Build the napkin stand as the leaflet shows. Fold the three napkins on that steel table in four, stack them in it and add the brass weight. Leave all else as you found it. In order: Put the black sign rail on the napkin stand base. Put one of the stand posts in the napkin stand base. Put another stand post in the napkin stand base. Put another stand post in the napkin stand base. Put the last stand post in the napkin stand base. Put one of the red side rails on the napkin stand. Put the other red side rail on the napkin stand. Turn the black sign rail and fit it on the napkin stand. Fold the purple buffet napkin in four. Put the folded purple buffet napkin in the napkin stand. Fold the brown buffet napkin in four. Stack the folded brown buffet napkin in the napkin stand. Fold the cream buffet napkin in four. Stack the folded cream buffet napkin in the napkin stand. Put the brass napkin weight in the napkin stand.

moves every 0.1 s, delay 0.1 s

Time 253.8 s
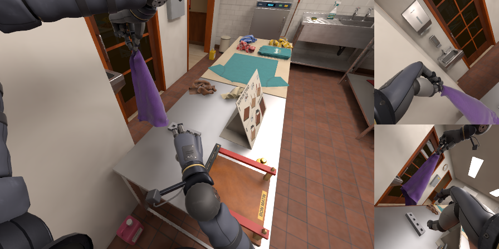C545 R492606331486571569486429569058t515510625i524583626m506584625r490540566l479539560e550640239 L455547385477595521569531435000t516460625i525450626m506451625r490457556l478458551e416516315 E514545

Re532490532
Re533486535
Re531482535
Re528479535
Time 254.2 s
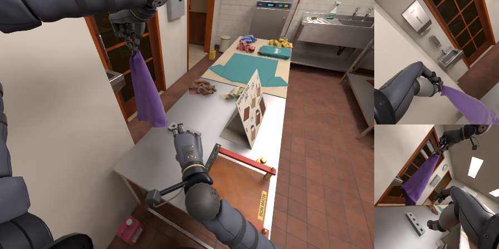C545 R492606331486570570486429569058t515510625i524583626m506584625r490540566l479539560e562636251 L455547385477595521569531435000t516460625i525450626m506451625r490457556l478458551e415516315 E514545

Re525477534
Re523475534
R500500500e521472533
Re518469532
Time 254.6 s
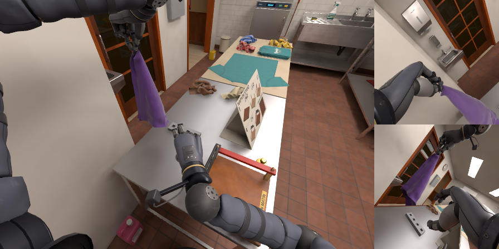C545 R492606331486570570486429569058t515510625i524583626m506584625r490540566l479539560e574626266 L455547385477595521569531435000t516460625i525450626m506451625r490457556l478458551e416516315 E514545

Re515467531
Re513466530
Re509469525
hold
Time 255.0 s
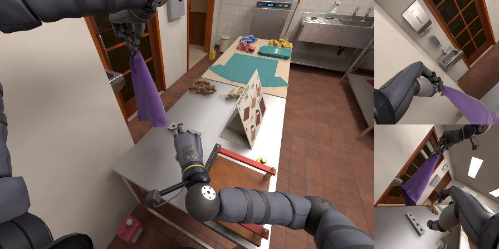C545 R492606331486570570486429569058t515510625i524583626m506584625r490540566l479539560e580612279 L455547385477595521569531435000t516460625i525450626m506451625r490457556l478458551e415516315 E514545

hold
hold
hold
hold
R501500500499498500500t500508500i500493500m500493500 L500499499500504500500
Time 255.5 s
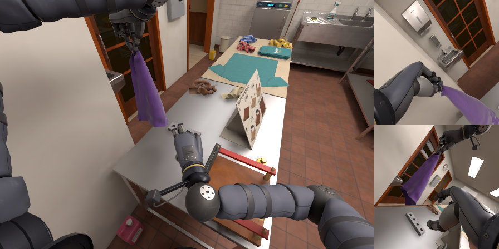C545 R492606331486571569486429569058t515510625i524583626m506584625r490540566l479539560e582608283 L455547385477595521569531435000t516460625i525450626m506451625r490457556l478458551e416516315 E514545

R502499500499497501500t500513500i500488500m500488500 L500499497500508500500
R503498500498496501500i500489500m500488500 L501497495500512499500
R503498499497494502500t500504500i500498500m500498500 L501496494500515499500
R504498500497493502500t500501500i500498500m500498500e518490498 L501496494500516500500
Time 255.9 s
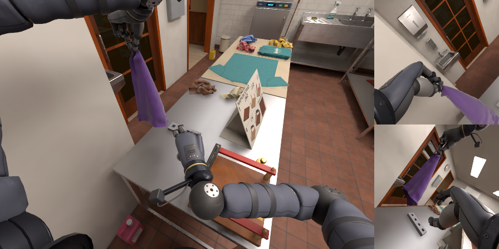C545 R492606331483571568485430570041t515519625i524575626m506575625r490540566l479539560e584607282 L455547384479595523563531429000t516460625i525450626m506450625r490457556l478458551e411516313 E514545

R504498500497493502500t500501500i500497500 L501497494500517500500
R504498500497494502500t501506499i499494499m500495499r500500498l500501498 L501497494500517500500
R504498500497494503500t500503500i500498500m500499500r500500501l500501500 L501497494500517500500e479506488
R504498500497493503500t500499500i500501500r500500501 L501497494500517500500e480506488
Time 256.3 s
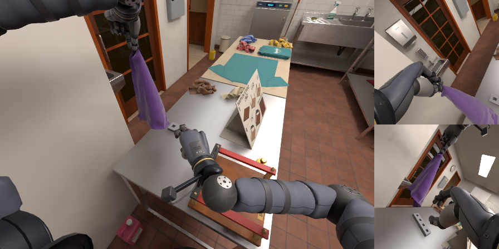C545 R494605331474574562479433571032t515523624i524570626m506571625r490540566l479539559e591603281 L456546381486595528541531414000t515460625i525450626m506450625r490457556l478458551e402519309 E514545

R504498500497493502500t500498500r500500501l500500501 L501497494500517500500e480508489
R505498500497494502500 L501496494500516499500
R504499500497494502500 L500496495500516499500
R504499500497493502500 L500497495500517500500
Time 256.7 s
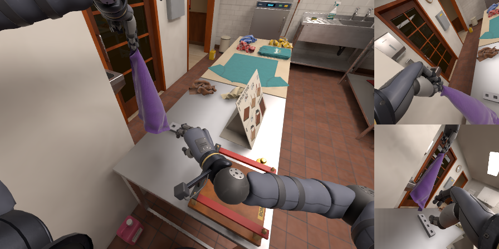C545 R495605330466576555474436572032t515523624i524570626m506571625r490540566l478539560e598600279 L457544379494595530519531407000t515460625i525450626m506450625r490457556l478458551e394522304 E514545

R504498501497493502500 L500497495500517500500
R504498501497494502500 L501497494500517499500
R504498500497494502500 L501497494500517499500
R504499500497493502500 L501497495500517500500
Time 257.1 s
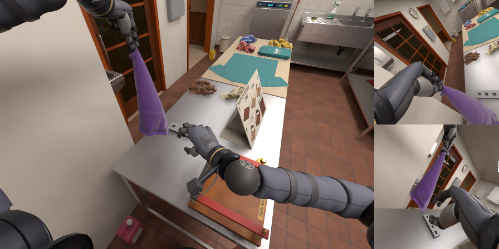C545 R496604330458577548469438572032t515523624i524570626m506571625r490540566l478539560e604596276 L457543377502595531494531405000t515460625i525450626m506450625r490457556l478458551e387528301 E514545

R504498500497493502500 L501497495500516500500
R504498500497494502500 L501497495500516500500
R504498501497494503500 L501498495500517500500e491507492
R504499501497493503500 L501497495500517499500
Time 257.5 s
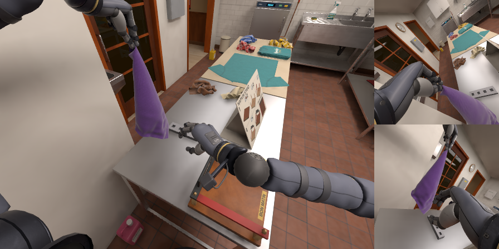C545 R498604330452578540464440572032t515523624i524570626m506571625r490540566l478539560e609591274 L458542374509595529471531409000t514460625i525450625m506450625r490457556l478458551e382532298 E514545

R504499501497493502500 L500497495500517499500
R504498500497494502500 L501498495500517500500
R504499501497495502500 L501498495500517500500
R504499501496498504500 L501497493500517500500
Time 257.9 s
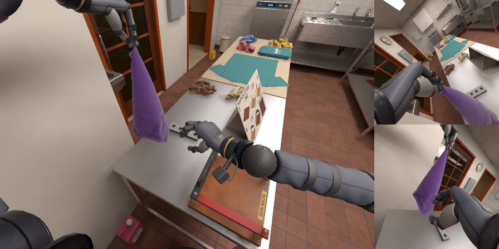C545 R499603330445577532459442570032t515523624i524570626m506571625r490540566l478539560e613586273 L459541372517595526449531420000t514460625i525451625m506450625r490457556l478458551e380535296 E514545

R504499500494502506500e504499496 L502496492500517500500
R504499500493505506500e502504496 L503496491500516500500
R503499500493506506500 L503497491500516500500
R503499500493506507500 L502497491500517500500
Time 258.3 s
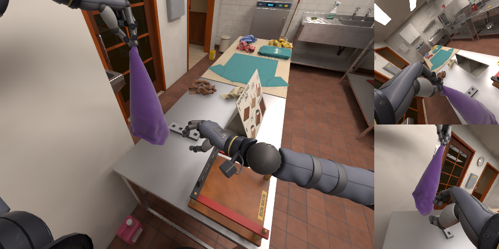C545 R501602330440575527465445576032t515523624i524570626m506571625r490540566l478539560e614585271 L460539369523595521431531435000t514459625i524451625m506450626r490457556l478458551e379537296 E514545

R503499500493506507500 L502498491500517500500
R504500501493506507500 L503497491500517500500
R504499501493506507500 L503498490500517500500e503498504
R504499500493507507500 L503497490500517500500
